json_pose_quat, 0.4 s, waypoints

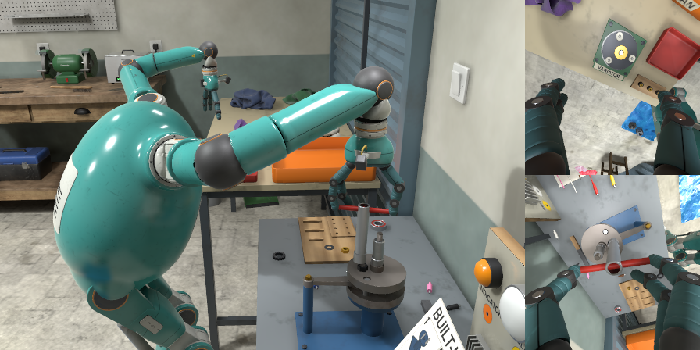R 352 -563 314, 1 1 -100, -74 68 0, 82, tips 0 -54 145, 12 57 146, -12 34 146. L 362 499 253, 1 0 -100, 0 -100 0, 126, tips 0 75 145, 12 -74 147, -12 -74 147. Base. Camera -145 -1251 726, 35 86 -38, 92 -39 -2
{"right": {"position": [0.352, -0.563, 0.314], "rotation": [0.005, -0.403, 0.915, 0.001], "gripper": 0.082, "thumb": [0.000, -0.054, 0.145], "index": [0.012, 0.057, 0.146], "middle": [-0.012, 0.034, 0.146]}, "left": {"position": [0.362, 0.499, 0.253], "rotation": [0.002, 1.000, 0.001, 0.005], "gripper": 0.126, "thumb": [0.000, 0.075, 0.145], "index": [0.012, -0.074, 0.147], "middle": [-0.012, -0.074, 0.147]}, "base": [0.000, 0.000, 0.000]}

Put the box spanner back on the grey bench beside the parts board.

{"right": {"position": [0.348, -0.508, 0.322], "rotation": [0.003, -0.403, 0.915, 0.002], "gripper": 0.067, "thumb": [0.000, -0.038, 0.146], "index": [0.012, 0.034, 0.146], "middle": [-0.012, 0.035, 0.147]}, "left": {"position": [0.362, 0.499, 0.252], "rotation": [0.001, 1.000, 0.001, 0.000]}}
